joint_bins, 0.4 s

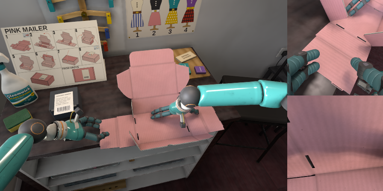R joints 99 42 -88 92 73 -70 -7, 561 -73 -1, 34 -2 -94, 13 99 3, 126, tips 0 -102 125, 12 102 128, -12 99 131. L joints 53 79 -44 95 128 -52 41, 517 251 61, 26 -74 -63, -88 -45 17, 50, tips 0 34 146, 12 -33 147, -12 -33 147. Torso joints 469. Base. Camera 139 172 662, 64 -15 -75, -21 -98 1

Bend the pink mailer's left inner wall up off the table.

128 128 128 128 128 128 128 255 128 128 128 128 128 128 128 128 128 50 172 161 173 166 163 51 100 128 128 128 128 128 128 128 128 128 128 128 128 128
